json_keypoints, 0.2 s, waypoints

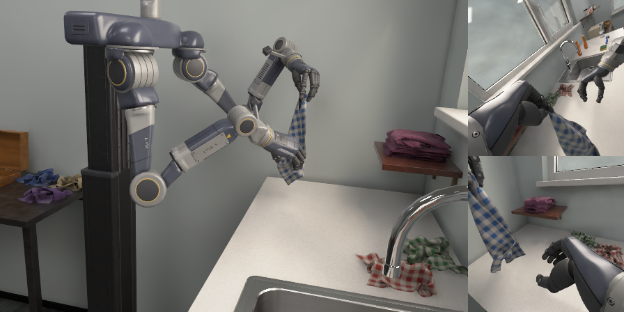R 464 34 1120, -1 66 -75, 98 14 11, 34, tips 15 22 125, 21 71 125, 4 71 125, -13 72 122, -28 74 109. L 483 212 1293, 13 -35 -93, -68 65 -34, 0, tips 8 -50 121, 22 -46 124, 0 -55 129, -13 -47 122, -27 -49 109. Base. Camera 596 -1188 1442, -23 94 -25, 97 25 5
{"right": {"points": [464.8, -44.7, 1210.4, 437.2, 30.4, 1117.0, 490.2, 38.2, 1123.1], "thumb": [14.8, 22.4, 124.5], "index": [21.2, 71.4, 125.3], "middle": [3.7, 71.3, 125.1], "ring": [-12.9, 72.4, 121.9], "little": [-27.8, 74.3, 109.4]}, "left": {"points": [467.7, 253.8, 1404.3, 475.9, 218.5, 1289.5, 489.6, 205.5, 1296.2], "thumb": [7.7, -50.1, 120.7], "index": [21.6, -45.6, 124.0], "middle": [0.0, -54.8, 128.8], "ring": [-12.7, -47.2, 121.6], "little": [-27.3, -48.6, 109.0]}, "base": [0.0, 0.0, 0.000]}

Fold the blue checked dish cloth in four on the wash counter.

{"right": {"points": [470.8, -42.8, 1203.0, 439.7, 33.6, 1111.8, 492.9, 42.2, 1116.9], "thumb": [15.2, 22.3, 124.0], "index": [21.2, 71.6, 125.3], "middle": [3.7, 70.9, 124.7], "ring": [-12.9, 72.3, 121.9], "little": [-27.7, 74.2, 109.4]}, "left": {"points": [472.8, 257.1, 1404.2, 476.5, 221.5, 1289.2, 488.6, 207.0, 1295.9], "thumb": [20.1, -80.6, 102.0], "index": [17.5, -25.1, 113.2], "middle": [5.2, -36.2, 119.0], "ring": [-12.7, -47.6, 121.6], "little": [-27.2, -48.6, 109.0]}, "base": [-0.1, -0.1, 0.000]}
